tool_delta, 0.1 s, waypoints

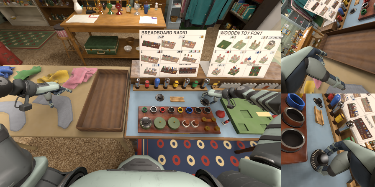R 460 613 394, -1 100 0, -70 0 72, 42, tips 13 12 104, 20 66 105, 5 67 106, -9 34 55. L -371 422 282, 0 100 0, -52 0 -86, 61, tips 12 11 103, 13 -89 104, 5 -36 62, -9 -34 55. Base. Camera 1397, 1 80 59, 100 -1 0

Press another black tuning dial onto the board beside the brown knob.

R499501504500500499501t500500500i499500499m500500500r500500499 L500500500500500501501t500500500i500499500m500500500r500500500 B500500500
